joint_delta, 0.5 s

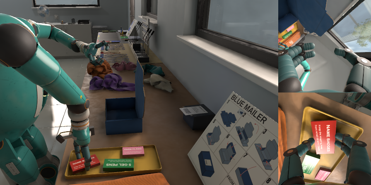R joints 92 77 -124 122 70 -43 -42, 319 -321 25, 0 0 -100, -36 93 0, 53, tips 0 -36 145, 12 35 147, -12 35 147. L joints 12 84 -25 138 -54 -9 -16, 413 167 305, 68 -73 -8, 50 39 77, 46, tips 0 32 130, 12 -31 131, -12 -31 131. Torso joints 482. Base. Camera 427 -1025 576, 13 92 -38, 99 -14 0

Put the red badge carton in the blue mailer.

R569461567408689428145484t500514497i500488498m500488498 L500500499500500500500499t500500500i500500500m500500500
